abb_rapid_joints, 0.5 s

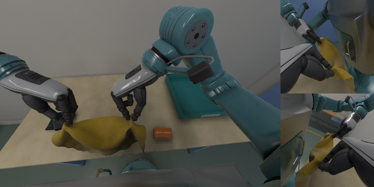R joints 75 17 -46 125 98 -91 23, 266 13 1109, -33 4 -94, 7 100 2, 0, tips 19 35 125, 17 51 125, 6 45 63. L joints 92 70 -63 131 134 -78 -17, 268 179 1107, -32 -4 -95, -4 100 -3, 0, tips 14 -36 125, 17 -51 126, 6 -45 63. Torso joints 294. Base. Head -5 51. Camera 149 -6 1344, 63 -5 -77, -8 -100 0
T_ROB_R: MoveAbsJ [75.0,16.7,-45.8,125.4,97.8,-90.5,23.3], vmax, fine, tool0;
T_ROB_R: g_MoveTo 0.0;
T_ROB_R: Set_thumb [18.5,34.6,124.8];
T_ROB_R: Set_index [16.7,50.7,125.4];
T_ROB_R: Set_middle [6.4,44.8,62.6];
T_ROB_L: MoveAbsJ [92.2,69.5,-62.8,131.4,133.7,-77.5,-16.6], vmax, fine, tool0;
T_ROB_L: g_MoveTo 0.0;
T_ROB_L: Set_thumb [14.1,-36.0,124.7];
T_ROB_L: Set_index [16.6,-51.3,125.6];
T_ROB_L: Set_middle [6.1,-44.8,62.8];
Set_torso [294.2];
Set_base [0.0,0.0,0.0];
Set_head [-4.9,50.6];

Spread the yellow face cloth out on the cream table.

T_ROB_R: MoveAbsJ [74.6,16.2,-46.0,126.3,98.1,-90.1,23.5], vmax, fine, tool0;
T_ROB_R: Set_thumb [17.8,62.5,113.4];
T_ROB_R: Set_index [21.8,24.3,112.0];
T_ROB_R: Set_middle [6.4,44.8,63.0];
T_ROB_L: MoveAbsJ [91.8,70.7,-62.4,132.8,134.9,-77.5,-15.9], vmax, fine, tool0;
T_ROB_L: Set_thumb [18.4,-64.4,112.1];
T_ROB_L: Set_index [22.4,-23.6,110.9];
T_ROB_L: Set_middle [6.1,-44.6,63.3];
Set_base [0.0,0.1,0.0];
